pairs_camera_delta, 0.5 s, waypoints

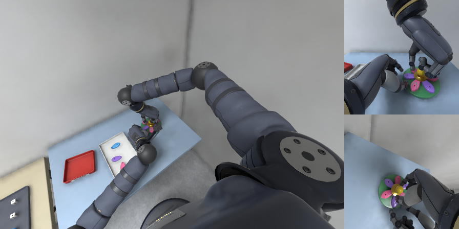R -121 38 682, -16 69 70, 93 -13 34, 18, tips 15 24 124, 15 69 126, 6 43 74, -10 40 66, -21 39 59. L -158 82 666, 9 1 100, 85 52 -8, 17, tips 16 -24 124, 15 -70 125, 6 -43 75, -10 -40 66, -21 -39 60. Base. Camera 588, 0 -66 -75

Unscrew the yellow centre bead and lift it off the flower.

R: position x=+0 y=+0 z=+0 grip=-9 thumb thumb_x=+0 thumb_y=+7 thumb_z=+0 index index_x=-1 index_y=-3 index_z=-1 middle middle_x=+0 middle_y=+0 middle_z=+0 ring ring_x=+0 ring_y=+0 ring_z=-1 little little_x=+0 little_y=+0 little_z=+0 | L: position x=+0 y=+2 z=+3 rotation rx=-0.2 ry=-0.1 rz=+0.0 grip=+4 thumb thumb_x=-4 thumb_y=+4 thumb_z=+1 index index_x=+0 index_y=+0 index_z=+0 middle middle_x=+0 middle_y=+0 middle_z=+0 ring ring_x=+0 ring_y=+0 ring_z=+0 little little_x=+0 little_y=+0 little_z=+0 | base forward=+0 left=+0 turn_left=+0.0
